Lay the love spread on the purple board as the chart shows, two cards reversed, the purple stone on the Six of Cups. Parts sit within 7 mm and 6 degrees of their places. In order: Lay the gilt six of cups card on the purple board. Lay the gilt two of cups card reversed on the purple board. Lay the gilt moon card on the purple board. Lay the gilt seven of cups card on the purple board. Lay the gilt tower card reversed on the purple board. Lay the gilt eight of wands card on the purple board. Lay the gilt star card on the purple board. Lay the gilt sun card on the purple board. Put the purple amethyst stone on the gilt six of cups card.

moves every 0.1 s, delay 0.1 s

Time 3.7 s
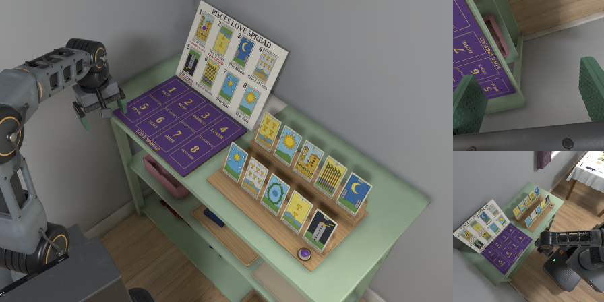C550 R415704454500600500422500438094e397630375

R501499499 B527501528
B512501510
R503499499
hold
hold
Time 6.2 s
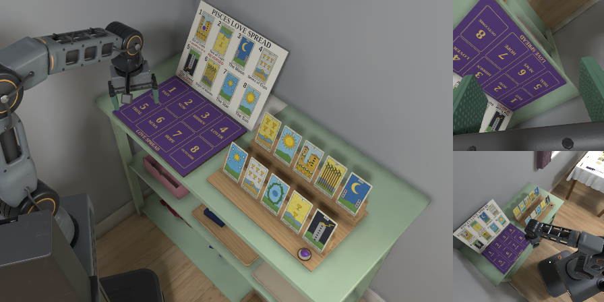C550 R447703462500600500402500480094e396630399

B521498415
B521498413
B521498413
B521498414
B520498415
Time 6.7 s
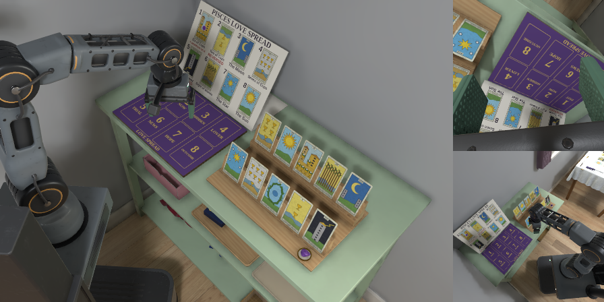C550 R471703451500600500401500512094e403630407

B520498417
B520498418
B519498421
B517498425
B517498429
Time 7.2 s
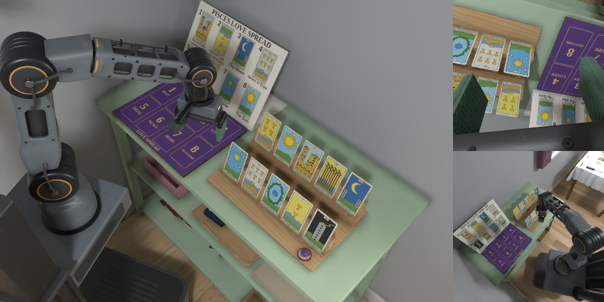C550 R490703434500600500409500541094e412630412

B516498433
R500500501 B515499438
B513499443
B512499448
B511499453
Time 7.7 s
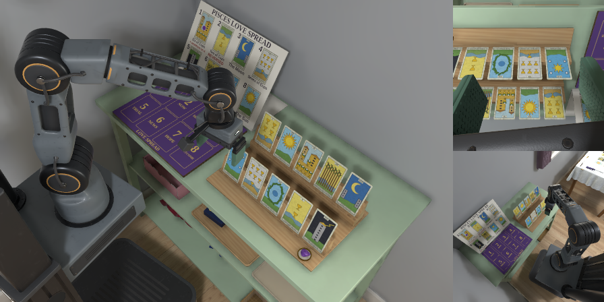C550 R500703418500600500421500561094e419630415

B510499460
B508499467
B506499473
R500500501 B504499480
B503499487
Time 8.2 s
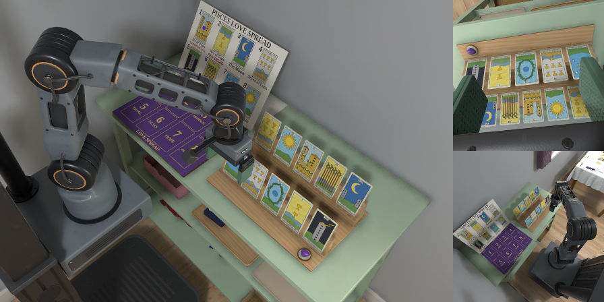C550 R504703408500600500429500571094e423630415

hold
hold
hold
R506501505500501497480 B500500500
R513503511500502493500
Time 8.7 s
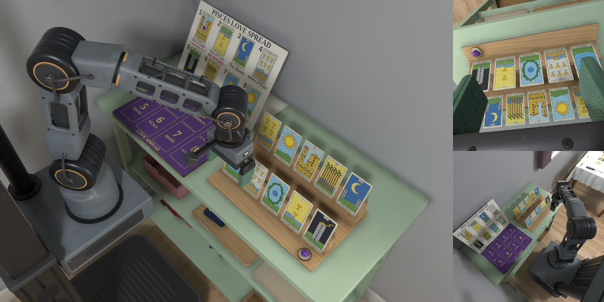C550 R505703407501600500431500572094e423630415

R522505518501504489500
R528506523501505485500
R532508526501505482500
R533509528502505481500
R534509528502505481500
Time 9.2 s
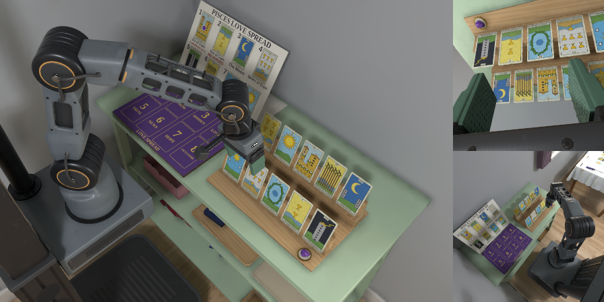C550 R518707418525597500438516577074e426630417

R534510528502504480500
R532512528503503480500
R532512527505502481500
R532511526506501481500
R532511526507500481500
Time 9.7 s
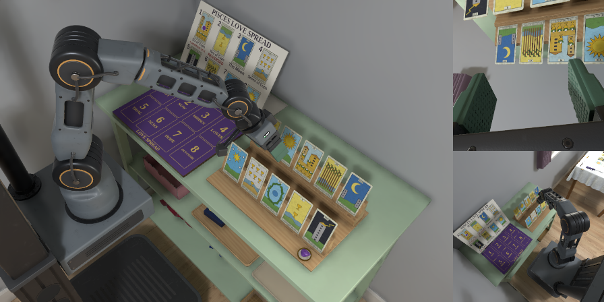C550 R535712433556583503451530582074e434632420

R530511527509498482500
R529510525510497484500
R526508521510496486500
R523506519510495488500
R522506519512493489500
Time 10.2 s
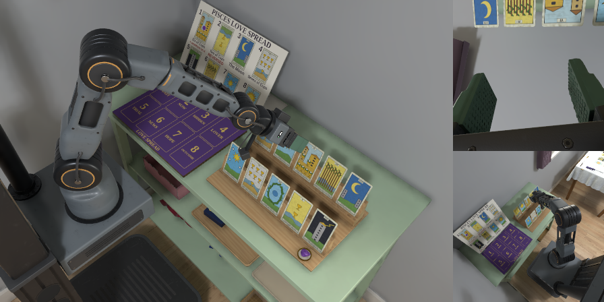C550 R550717445576562518457529585074e445637423

R522506519513491490500
R523507518514491491500
R523507517515490492500
R521508516515490492500
R520509514515489493500
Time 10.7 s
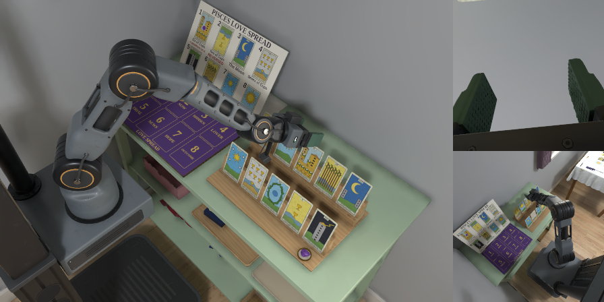C550 R562721456580542544446515583074e459645424

R517511511515489494500
R514514509515489494500
R508519505513490494500
R502524501510492495500
R497528497506495497500
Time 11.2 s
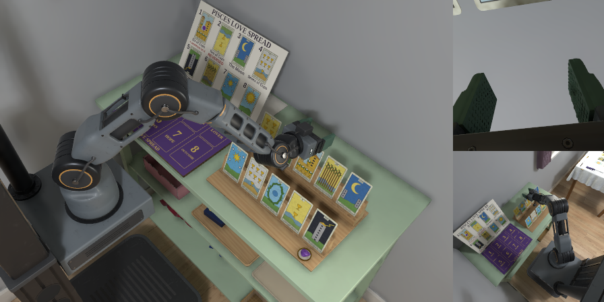C550 R568728460573520566433502574074e473659422

R495529494
R494527494
R495521495
R497512497
hold
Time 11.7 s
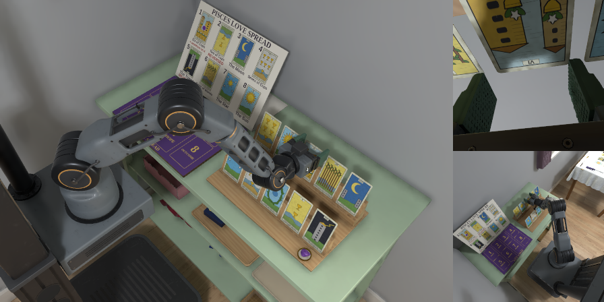C550 R566741458571516568431500572074e478666420

R500501500
hold
hold
R501501501499500502500
R501502502498499503500
R502504504497499505500
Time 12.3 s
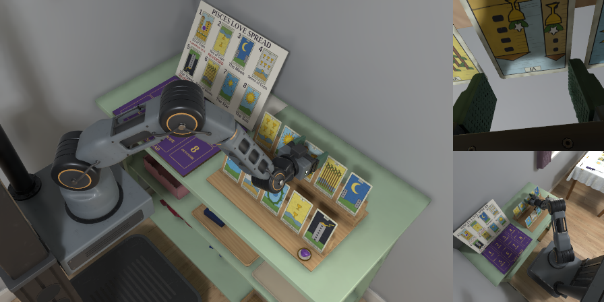C550 R566742458571517568431500572074e478666420

R502505505496500506500
R503504505497500505500
R503503504498500503500
R505504505
R506505506499500501500
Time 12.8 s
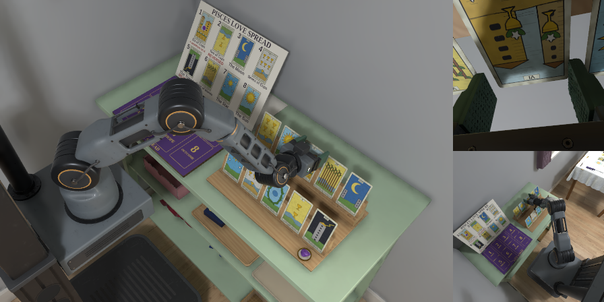C550 R567744459568527568430498571074e478665421

R506506507
R505506506500500500495
hold
R504506505
hold
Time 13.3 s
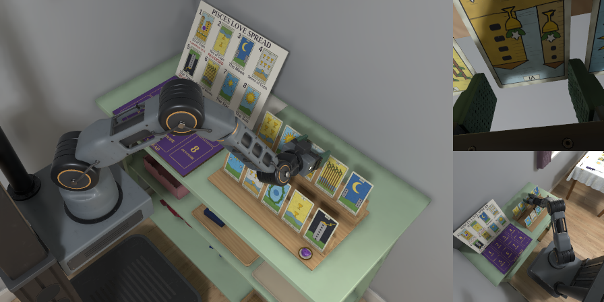C550 R568744460568527568430498571074e478666422

R504506505
hold
hold
hold
hold
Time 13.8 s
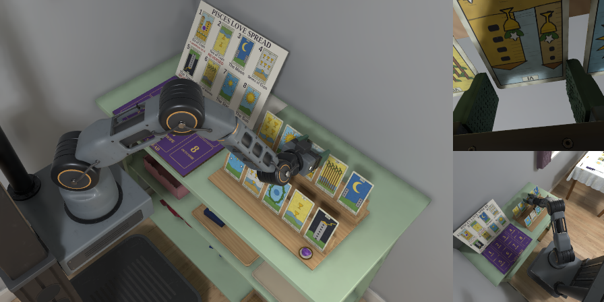C550 R568744461568527568430498571069e478666422

hold
hold
R502505503
R500504502500500499504
R498504501502500498500
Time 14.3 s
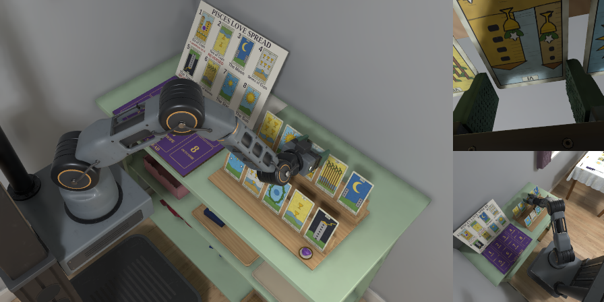C550 R568744461568527568430498571069e478666422

R497503500503500497500
R498502501503501497500
R499500501
hold
hold
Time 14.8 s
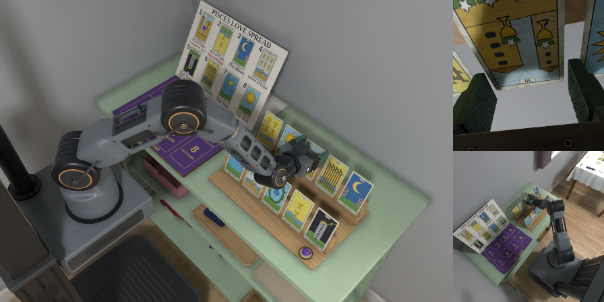C550 R567745461570522568430498572073e479667422

hold
hold
R500500499498499502500
R500501499497499503500
R500502499496500503500
R501503500496500504500
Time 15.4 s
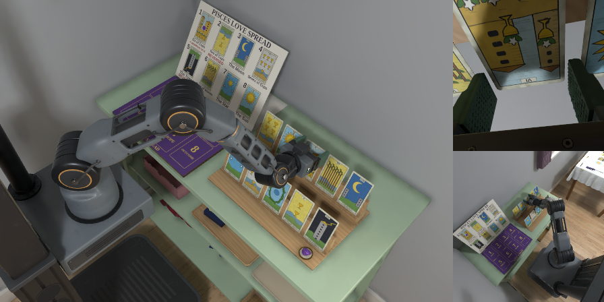C550 R567745460569526568430499571073e478666422

R502503502
R504503503
R503503503
R503502502
hold
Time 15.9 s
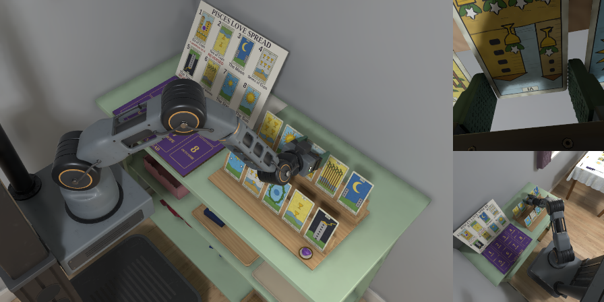C550 R568746462568529567430499571073e479667422

hold
hold
R500500500500500500495
hold
hold
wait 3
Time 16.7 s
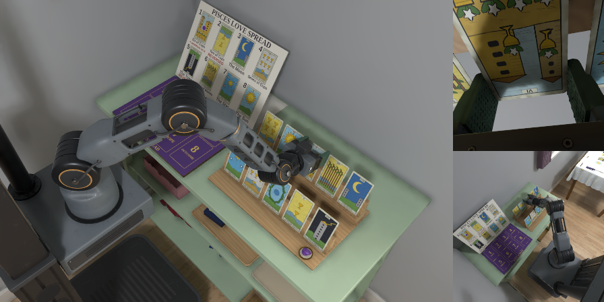C550 R568746462568529567430499571070e479667423

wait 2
R501495501
R502488503
R505475506
R505464509498500501500
R496460513495501503500
R483463518492502505500
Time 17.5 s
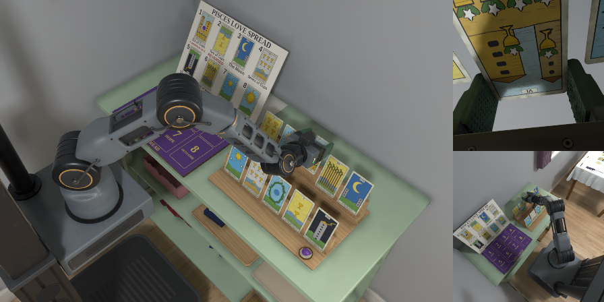C550 R570735464567532567430499571070e473659424

R471475525491502506500
R465488533491502507500
R462500538491502507500
R461505540492501507500
R461508541493500508500
